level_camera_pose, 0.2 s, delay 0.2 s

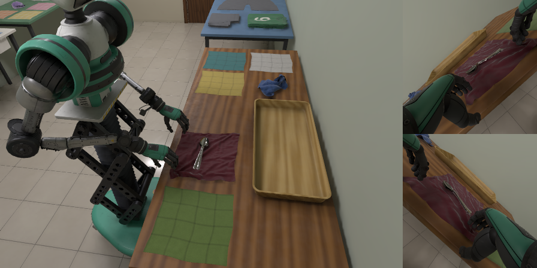R -178 863 793, 21 98 1, 98 -21 2, 54, tips 15 12 124, 21 81 125, 4 82 125, -13 82 122, -27 85 110. L -145 864 1013, 20 98 -6, -93 21 31, 57, tips 15 -11 124, 21 -83 126, 4 -82 126, -13 -83 122, -28 -86 109. Base. Camera 1680, -2 66 75, 100 3 0
R456716448521598501598479502054t500500500i500500500m500500500r500500500l500500500 L464716503520598494407521531057t500500500i500500500m500500500r500500500l500500500 B500500500

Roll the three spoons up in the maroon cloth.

R455720449521598501598479503055 L464720503520598494407521531057i500501500
